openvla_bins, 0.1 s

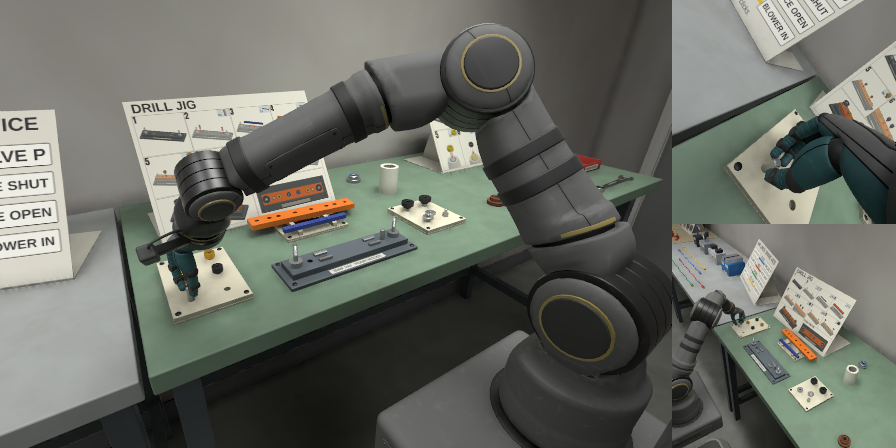R -223 95 555, -1 90 44, -66 -33 67, 11, tips 13 28 105, 20 51 106, 5 52 105. Base. Camera 369, 0 -90 -44

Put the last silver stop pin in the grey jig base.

128 128 128 128 128 128 14 127 126 130 129 127 129 128 126 129 128 128 128
